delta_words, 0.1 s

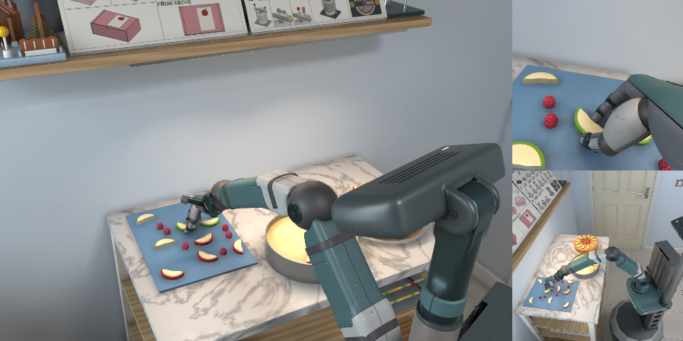R -184 871 1202, -46 89 -2, -7 -1 100, 11, tips 16 27 125, 16 62 126, 7 44 72. Base. Camera 894, 1 50 87, 100 -1 0

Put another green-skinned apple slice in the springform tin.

R right 0 close 11t500506499i500495499m500500498 B500500500
